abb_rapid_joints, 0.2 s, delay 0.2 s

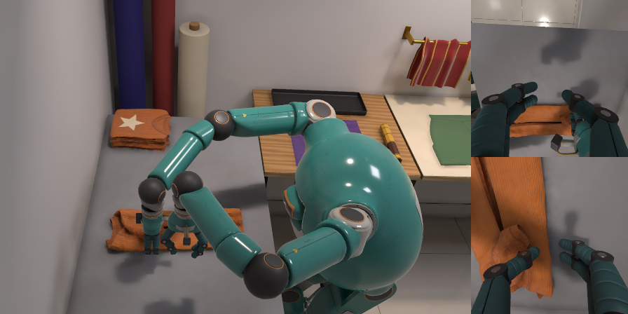R joints 121 17 -95 51 105 -81 -33, 575 60 50, 1 -7 -100, -2 100 -7, 30, tips 0 -24 145, 12 23 146, -12 23 147. L joints 120 73 -80 107 -74 91 62, 481 193 183, 1 1 -100, 100 1 1, 38, tips 0 28 146, 12 -27 146, -12 -27 147. Torso joints 407. Base. Camera 484 1099 1290, -9 -76 -65, -100 5 9
T_ROB_R: MoveAbsJ [120.9,16.7,-95.0,51.4,105.2,-81.0,-33.2], vmax, fine, tool0;
T_ROB_R: g_MoveTo 29.6;
T_ROB_R: Set_thumb [0.0,-24.0,145.5];
T_ROB_R: Set_index [11.5,22.8,146.4];
T_ROB_R: Set_middle [-11.5,22.6,146.6];
T_ROB_L: MoveAbsJ [120.0,72.5,-79.6,107.4,-73.6,90.6,61.7], vmax, fine, tool0;
T_ROB_L: g_MoveTo 37.5;
T_ROB_L: Set_thumb [0.0,28.1,145.6];
T_ROB_L: Set_index [11.5,-26.6,146.2];
T_ROB_L: Set_middle [-11.5,-26.5,146.5];
Set_torso [406.7];
Set_base [0.0,0.0,0.0];

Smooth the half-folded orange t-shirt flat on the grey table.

T_ROB_R: MoveAbsJ [122.6,18.4,-93.3,53.5,106.7,-81.2,-32.4], vmax, fine, tool0;
T_ROB_R: g_MoveTo 29.4;
T_ROB_R: Set_index [11.5,23.0,146.5];
T_ROB_R: Set_middle [-11.5,22.8,146.8];
T_ROB_L: MoveAbsJ [120.1,72.5,-79.6,107.4,-73.6,90.6,61.8], vmax, fine, tool0;
T_ROB_L: g_MoveTo 37.6;
T_ROB_L: Set_thumb [0.0,28.0,145.7];
T_ROB_L: Set_index [11.5,-26.4,146.2];
T_ROB_L: Set_middle [-11.5,-26.5,147.0];
